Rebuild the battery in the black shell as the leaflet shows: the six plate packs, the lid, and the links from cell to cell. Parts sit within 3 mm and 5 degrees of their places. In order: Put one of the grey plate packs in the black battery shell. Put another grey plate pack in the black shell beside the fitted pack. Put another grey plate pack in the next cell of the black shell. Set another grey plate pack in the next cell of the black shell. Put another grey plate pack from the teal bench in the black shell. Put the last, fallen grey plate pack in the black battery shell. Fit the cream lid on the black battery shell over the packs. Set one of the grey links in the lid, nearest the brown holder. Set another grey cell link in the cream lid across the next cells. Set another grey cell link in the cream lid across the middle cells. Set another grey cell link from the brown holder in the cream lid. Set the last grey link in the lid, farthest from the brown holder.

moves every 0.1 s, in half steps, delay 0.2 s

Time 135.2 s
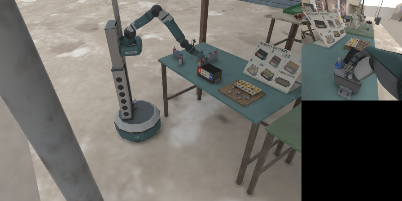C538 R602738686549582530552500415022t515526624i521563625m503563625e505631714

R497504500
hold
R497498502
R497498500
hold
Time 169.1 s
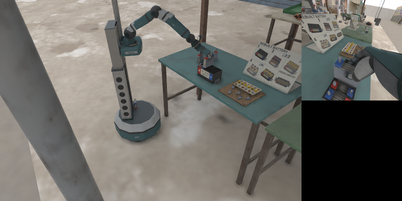C538 R610724672542586527553501415022t515527624i522563625m504564626e503631711

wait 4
R497496500
R497500500499500498500
R497504500
R497506500
R497506500
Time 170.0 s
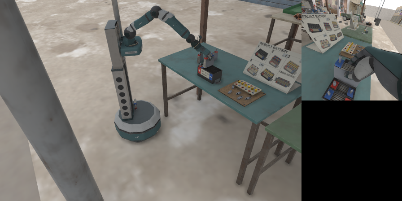C538 R610725672543586527553500415022t515527624i522563625m504564626e503631711

R497506502
R497504502
R498504501
R498502501
R498500501
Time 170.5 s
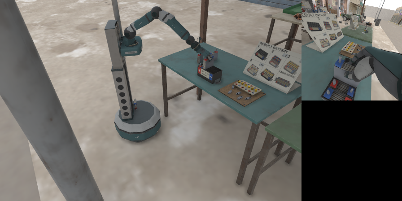C538 R610728672543586527553500415022t515527624i522563625m504564626e504632711

R498498501
hold
hold
R498504501
R498516501
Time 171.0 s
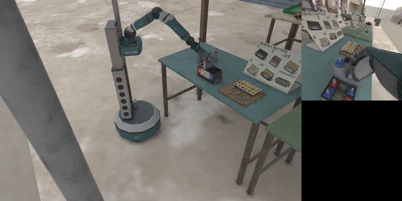C538 R610729672543586527553500415022t515527624i522563625m504564626e505633710

R501528502
R501538502
R500538503
R498536501
R498524501
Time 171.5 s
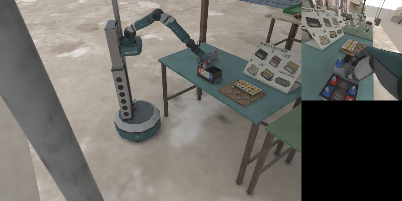C538 R610736672543586527553500415022t515527624i522563625m504564626e507637709

R498516501
hold
hold
R498502501t504522493i499486495m501491497
Rt501508499i499495499m500497499
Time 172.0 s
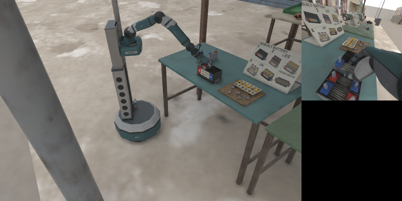C538 R610743672543586527553500415022t516527624i522563625m504564626e509641708

R500500503t500499500i500501500m500501500
Rt500498500i500503500m499504500
Rt500496499i501506500m500506500
Rt500489500i500513500m500513500
Rt500492500
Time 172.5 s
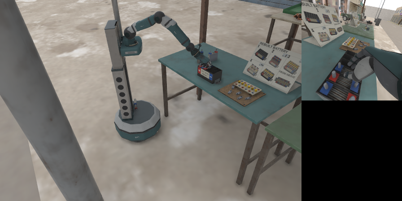C538 R610743672543586527553500415024t516526625i521564625m504565626e509641708

hold
hold
hold
hold
hold
R500496500
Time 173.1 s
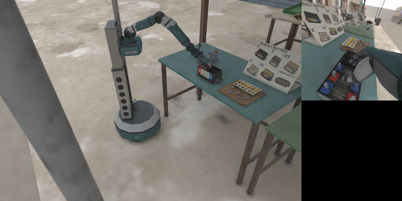C538 R610743672543586527553500415046t516516624i521577625m504578626e509641708

R500484500
R500470500
R498464501
R500466500
R500480500500500500500
hold
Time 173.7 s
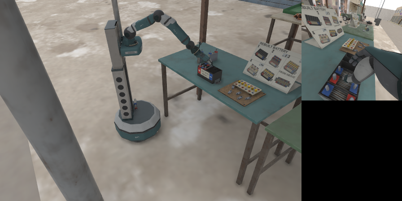C538 R610737672543586527553500415046t516516624i521577625m504578626e507637709

hold
R500500500
hold
hold
hold
R502502499
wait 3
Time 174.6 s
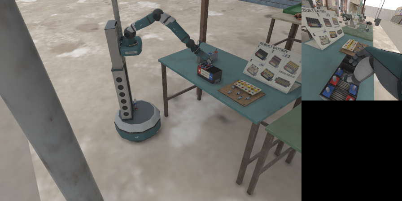C538 R610735672543586527553500415046t516516624i521577625m504578626e507637710

R503496510497494502500t500489500i500512500m500511500
R509492526492488503500t500477500i500524500m500521500
R521486549488478507500t500479500i500523499m500524500
R529482570481466511500t500483498m500518499
R536480590473456514500i500507498m500509499
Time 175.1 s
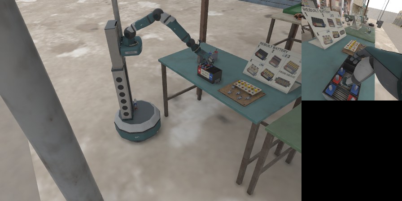C538 R612734676540588526558498419080t515500625i522596626m504593626e507636711

R541478604471450514500
R544482611471448514500
R544486614471446514500
R543494613469446512500
R543500613468446511500
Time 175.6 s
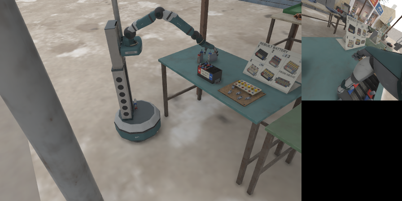C538 R623729705516598512591490459096t515488623i522606624m504606625e512637724

R542508615469446508500
R541514614470446507500
R539520610470448507500
R535522606472450506500
R529522588477458502500
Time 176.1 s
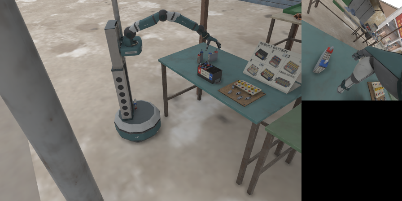C538 R633731731507599490600494507096t515488623i522606624m504606625e518646734

R522520568483468500500
R512522541490482500500
R506522518497492500500
R502514506500498500500
hold
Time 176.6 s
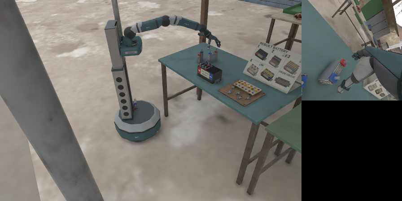C538 R639737748510596476593500537096t515488623i522606624m504606625e523661743

hold
R500510500
R500524500
R500538500
R498544501
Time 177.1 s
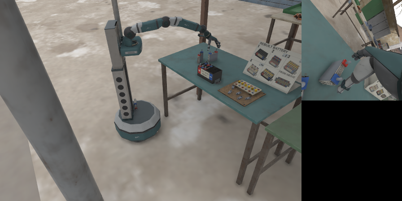C538 R639740749510596476593500537096t515488623i522606624m504606625e524663744

R500538500
R500528500
R500514500
hold
hold
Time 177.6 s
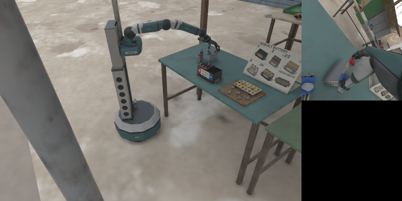C538 R639750749510597476593500537096t515488623i522606624m504606625e525670744

Rt500504501i500492502m500495500
Ri500490502
Rt500508501m500495500
Ri500499500m500495500
Rt500501500m500495500
Rm500495500
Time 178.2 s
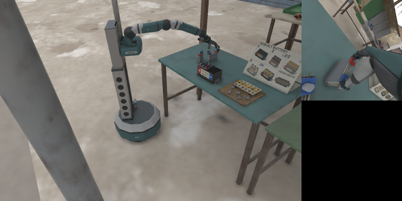C538 R639750749510597476593500537093t515492624i522601625m504601625e525670744

Rt500507501i499493501m500499500
Rt500512502i499491502m500499500
Rt500512502m500498500
R500500500496494498500t500509502i500493502
R498502501491488494500
R497504502484480492500
R495506504479474488500
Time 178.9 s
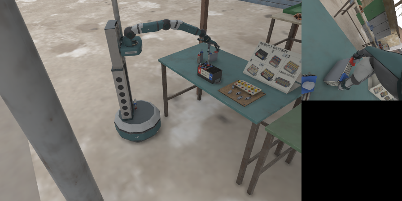C538 R639749749512596474592500540090t516494624i521600625m504599625e524670744

R495508504477470485500
R495508504473470483500
R494510505473472480500
R495510506475474479500
R495512506475476479500
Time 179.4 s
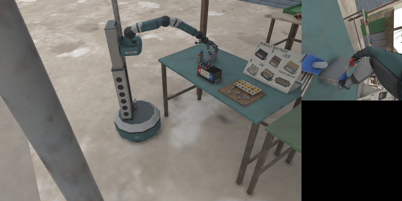C538 R638749748535584458578499563090t515494624i520600625m504598625e523661745

R494512505475478479500
R495512506480484483500
R496510508487490489500
Rt500510501i503491501
R499508506497498500500
